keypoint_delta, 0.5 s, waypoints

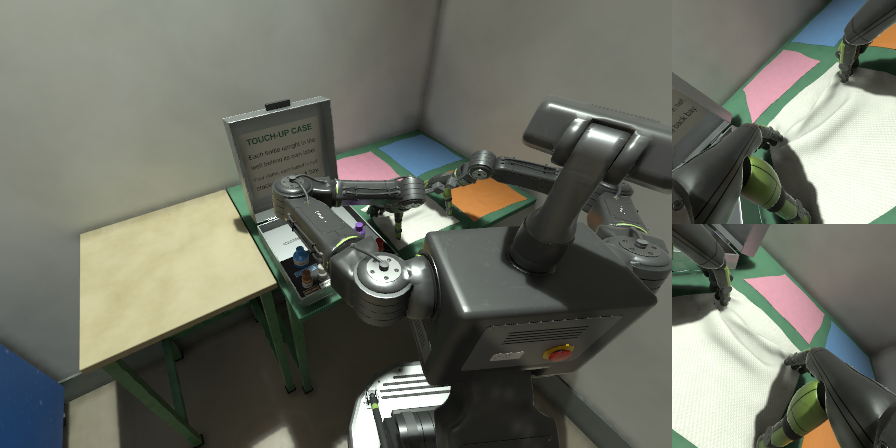R 327 681 834, 1 100 -1, -62 1 78, 96, tips 16 -13 123, 22 106 124, 3 108 125, -13 107 121, -28 103 103. L 160 681 736, 1 100 -2, 38 -2 -93, 96, tips 15 12 123, 21 -106 123, 4 -108 125, -12 -107 122, -28 -104 102. Base. Camera 1497, 0 68 73, 100 1 0

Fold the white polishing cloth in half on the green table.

R497503506501498497501501497t500499500i500500500m501503499r500500500l500501499 L496503506499499503502501494t500501500i500500501m500496499r500500500l501500499 B500500500
